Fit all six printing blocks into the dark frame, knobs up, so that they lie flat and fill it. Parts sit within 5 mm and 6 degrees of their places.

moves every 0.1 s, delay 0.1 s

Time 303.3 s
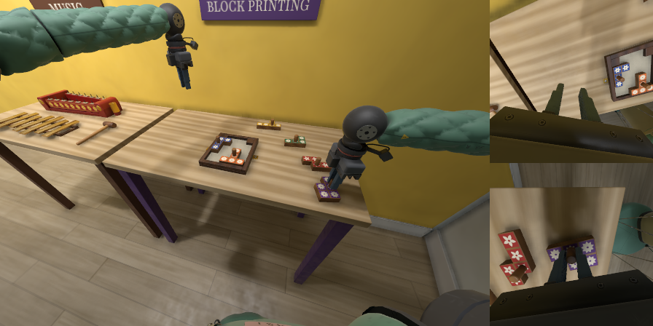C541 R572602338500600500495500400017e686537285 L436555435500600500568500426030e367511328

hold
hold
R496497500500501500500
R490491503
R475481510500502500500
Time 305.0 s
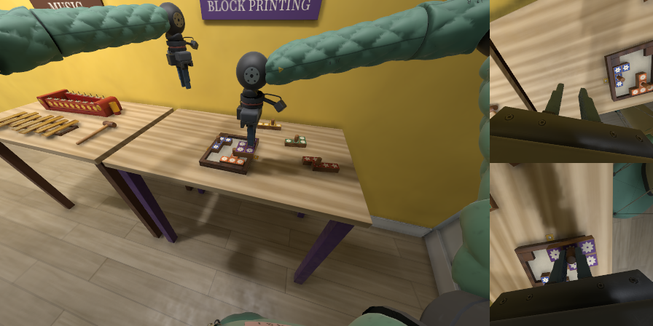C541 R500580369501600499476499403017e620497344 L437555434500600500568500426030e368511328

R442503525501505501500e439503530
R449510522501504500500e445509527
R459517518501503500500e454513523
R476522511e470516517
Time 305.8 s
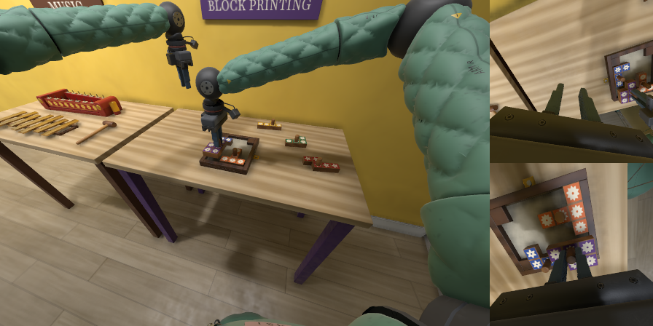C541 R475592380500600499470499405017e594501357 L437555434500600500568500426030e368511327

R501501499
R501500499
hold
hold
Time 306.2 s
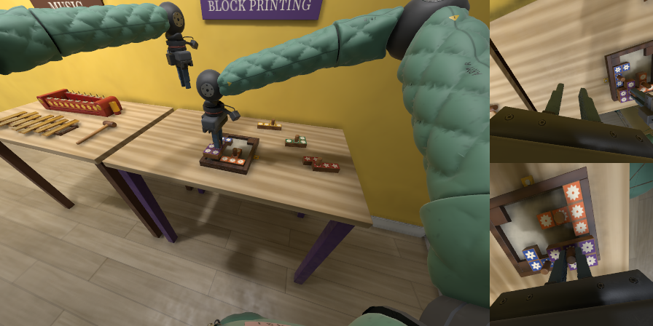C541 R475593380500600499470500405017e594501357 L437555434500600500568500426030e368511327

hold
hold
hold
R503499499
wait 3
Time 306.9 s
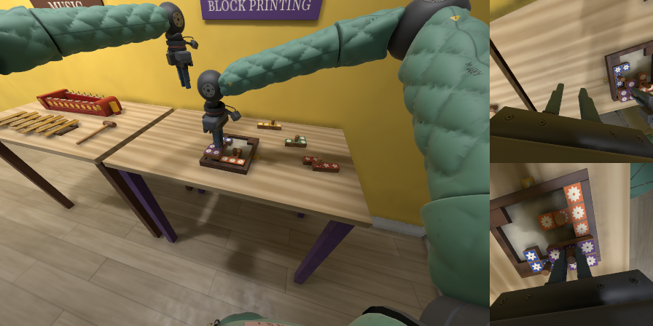C541 R475593380500600499470500405017e595501357 L437555434500600500568500426030e368511327

hold
R501499500
R501500501500499500500
R501502501
R501503500
R502504499
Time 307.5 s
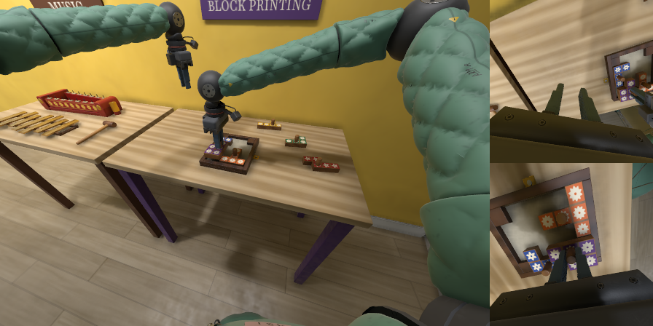C541 R476594380500600499471499404017e594502357 L437555434500600500568500426030e368511327

R502504499
R502504500
R501504500
R501504499
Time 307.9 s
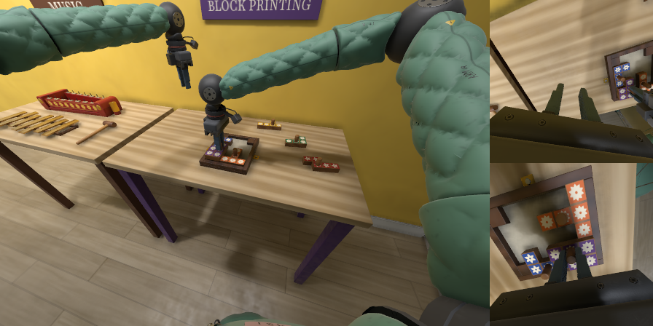C541 R476596381500600499471500404017e594504358 L437555434500600500568500426030e368511328

R500504498
R500504498
R500504498
R501502499
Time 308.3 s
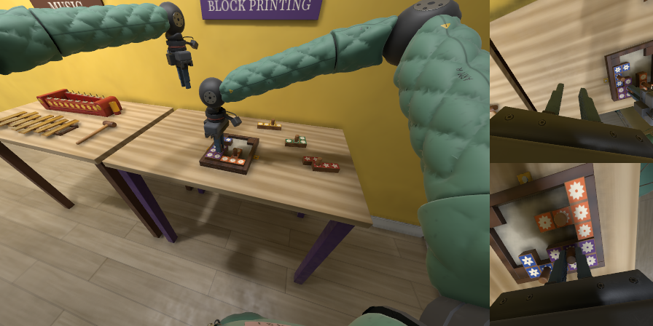C541 R476599380500600499471499404017e594505358 L437555434500600500568500426030e368511327

hold
hold
R501499499500500500513
hold
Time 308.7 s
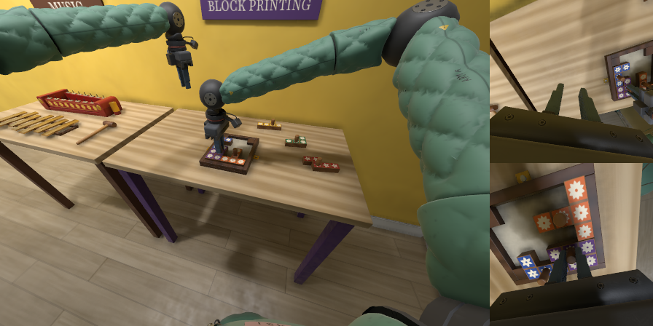C541 R476599380500600500471500404017e594505358 L437555434500600500568500426030e368511328

hold
R500499499
hold
R501494499
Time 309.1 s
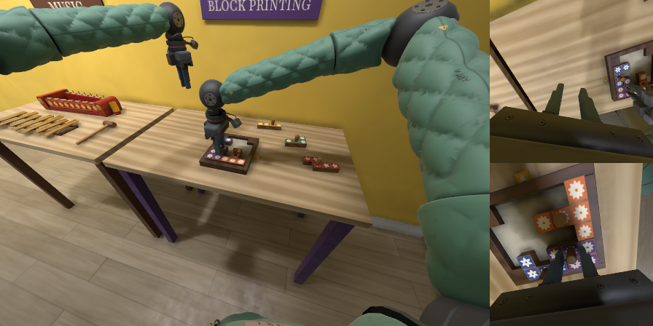C541 R476599380500600499471500404030e594505358 L437555434500600500568500426030e368511328

R501488499501500500507
R502479500
R503473500500501500507e502492496
R513476503500503500500e510494495
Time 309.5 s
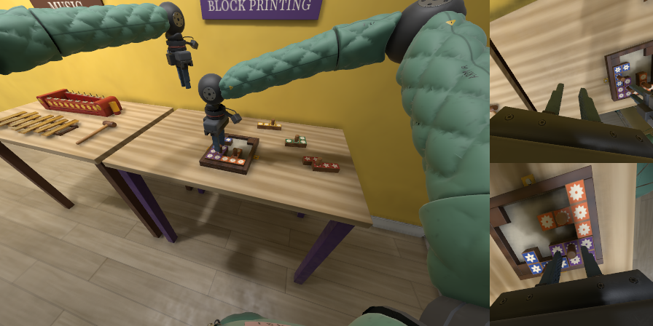C541 R476592380500600500470500404044e595501356 L437555434500600500568500426030e368511327

R526488507500506500500e521501494
R543496511500510500500e534506491
R556499515500513500500e543508487
R562498517500514500500e547508484 L502498499
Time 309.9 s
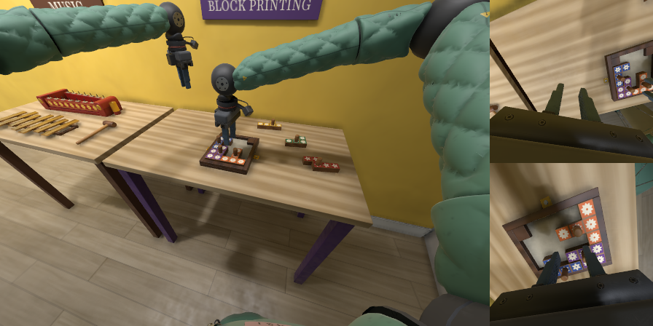C541 R492589385500600500458500409044e610501351 L437555434500600500568500426030e368511328

R564498518500515500500e547510482
R564499517500515500500e546511480
R565499518500516500500e543512479
R563499518500515500500e538512480
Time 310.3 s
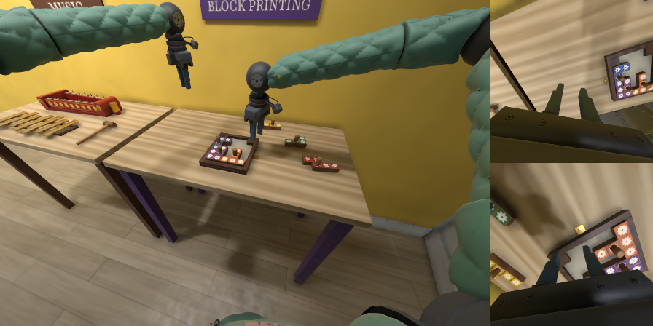C541 R519589393500600500439500421044e630503341 L437555434500600500568500426030e368511328

R563498518500515499500e537512479
R563499517500515499500e534513479
R562498517500515499500e531513480
R555498515500514499500e525512483
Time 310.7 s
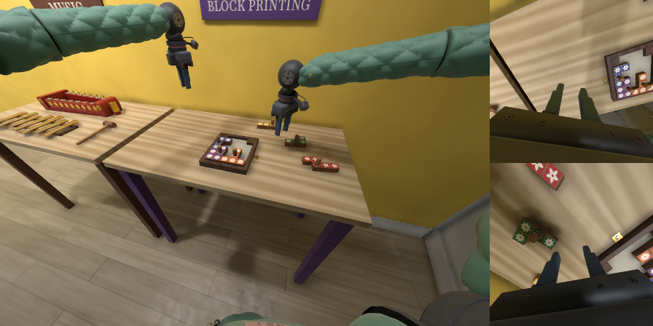C541 R545590401500600500423500436044e647508330 L437555434500600500568500426030e368511328

R543498512500511500500e517510488
R529500508500507500500
R514500504500503499500
R503503501
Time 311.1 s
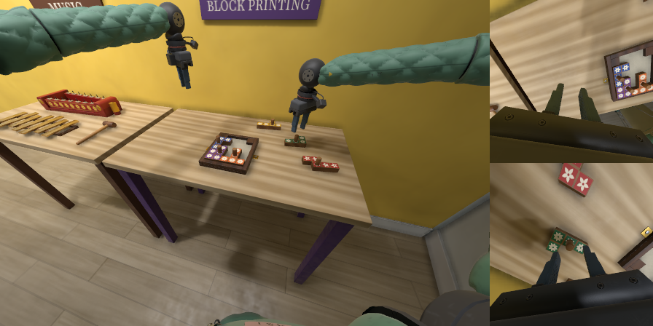C541 R558590405500600499416499445044e654511325 L437555434500600500568500426030e367511328

R499508499
R499508498
hold
hold
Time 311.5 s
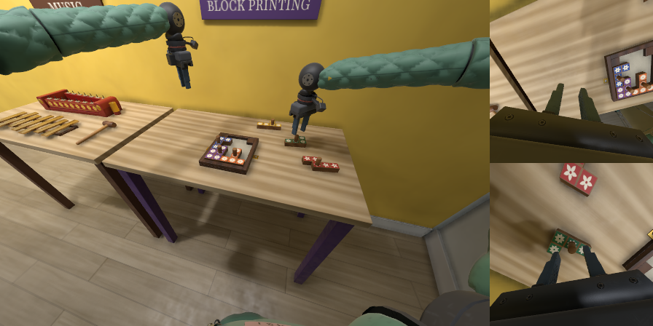C541 R559593405500600499416500445044e654512325 L437555434500600500568500426030e368511328

hold
R499498499
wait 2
R498498499
R497498499
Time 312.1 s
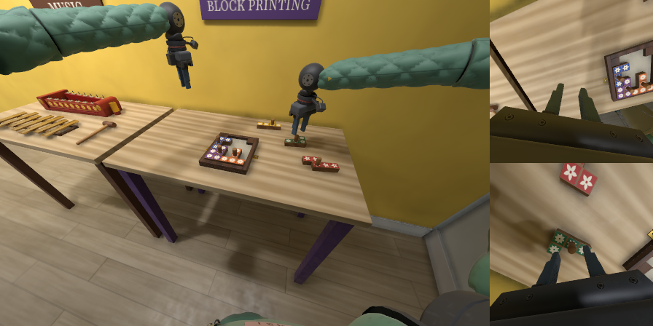C541 R558593405500600499417500445044e654512325 L437555434500600500568500426030e368511328

hold
hold
hold
R500504499
R500510499
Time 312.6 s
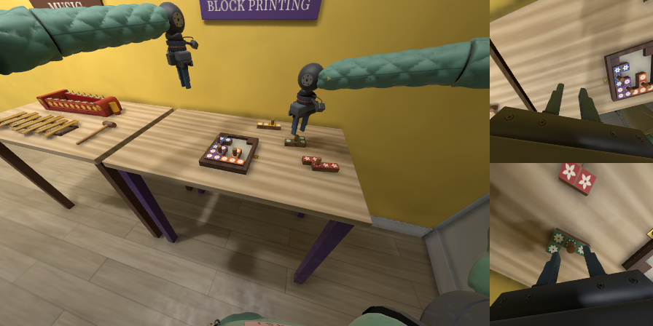C541 R558593405500600500417500445044e653512326 L437555434500600500568500426030e368511328

R500517499
R499519499501501500492e494507510
R499516499
R499510499500500500463
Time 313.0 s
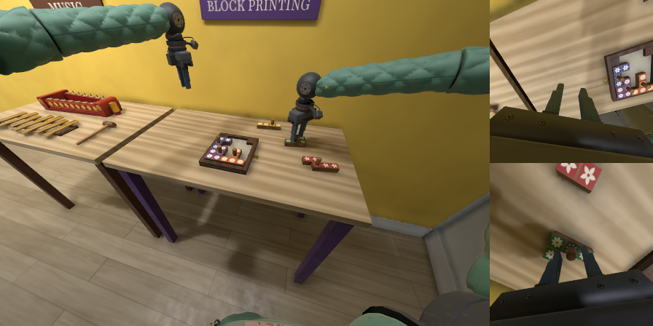C541 R558602405500600500416500446036e653515327 L437555434500600500568500426030e368511328

hold
R499500499
hold
R499499499
R496494497500497500500
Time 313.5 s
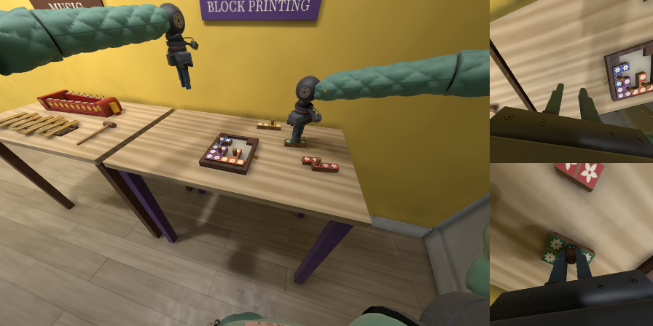C541 R558603405500600500416500445017e653515328 L437555434500600500568500426030e368511328

R490486495500493500500
R476473490500484500500
R461467484500474500500e479486514
R448475478500464500500e471487521
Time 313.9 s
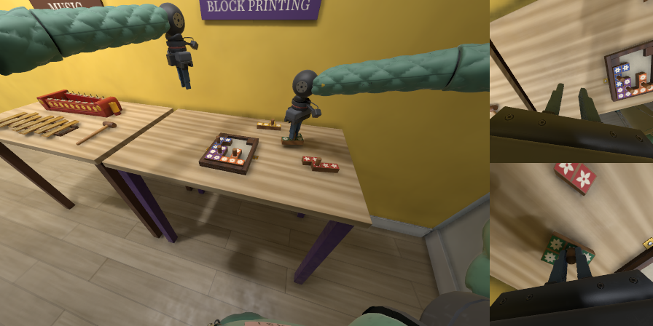C541 R549594402500600500431500428017e649511329 L437555434500600500568500426030e367511328

R442488475500459500500e466494527
R439496475500457500500e463498530
R437499474500456500500e460501532
R440499475500457501500e459501530
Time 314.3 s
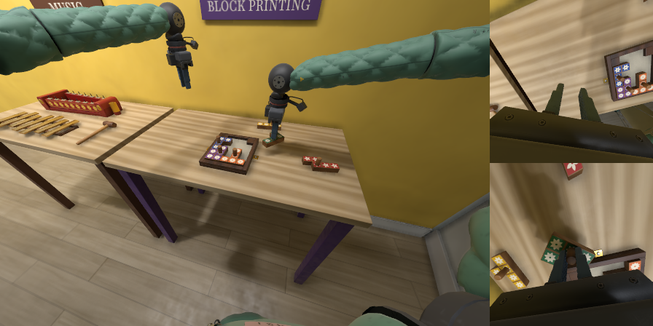C541 R524591392501600500485500401017e636508339 L437555434500600500568500426030e368511328

R441499474500458501500e457501529
R450497478500465500500
R461498483500473500500
R477501490500484501500
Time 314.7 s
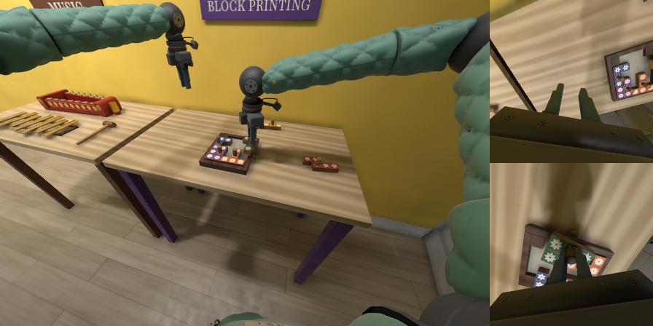C541 R504591383501600500536500407017e622507348 L437555434500600500568500426030e368511328

R490502495500492501500
R498502498
R500501499
hold
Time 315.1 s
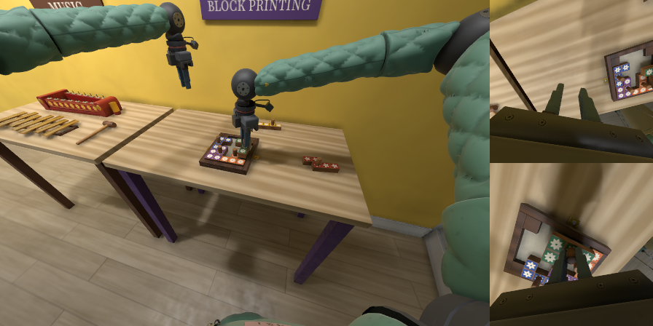C541 R501592381500600500543500410017e619508349 L437555434500600500568500426030e368511328

hold
R501499499
hold
hold
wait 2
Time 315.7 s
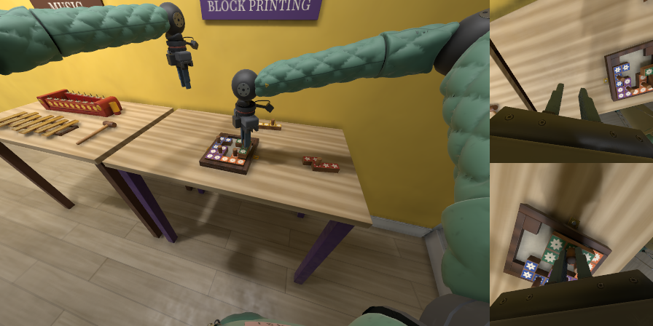C541 R501593382500600500543500409017e620508349 L437555434500600500568500426030e368511328

R501499499
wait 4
R500500499
R500501500
R500503500
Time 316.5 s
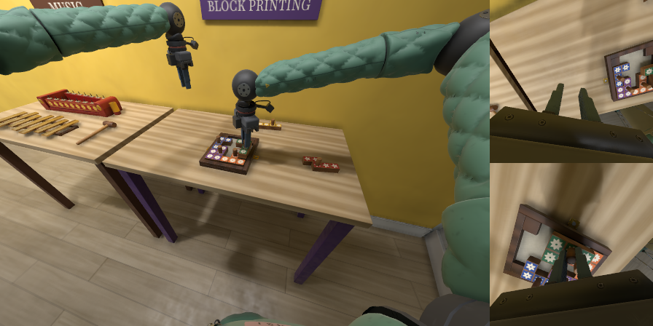C541 R501593382500600500543500409017e620509350 L437555434500600500568500426030e368511328

R500503499
R498504498
R498503498
R498503498
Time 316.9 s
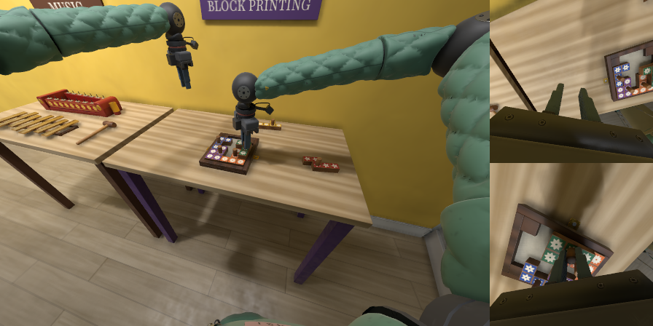C541 R501595382500600500543500409017e619510350 L437555434500600500568500426030e368511328

R500503498
R500504498e495504504
R501505499
R500504499
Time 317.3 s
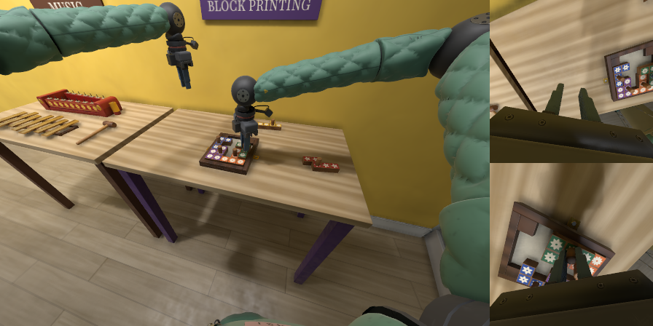C541 R501598381500600500542500409017e619510351 L437555434500600500568500426030e368511328

R500504499
R500502499
hold
hold
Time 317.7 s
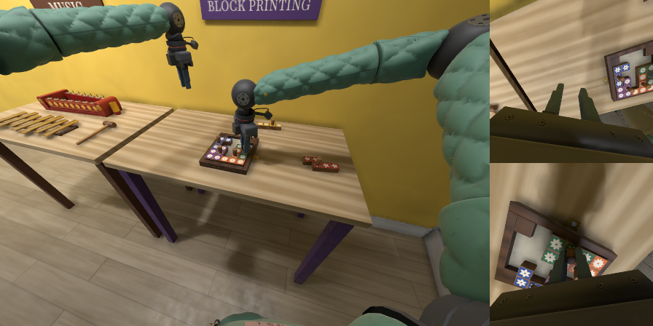C541 R501599381500600500542500409017e619511351 L437555434500600500568500426030e368511328

R501499499500501500513
hold
R500499499500500500500
hold
R500499499
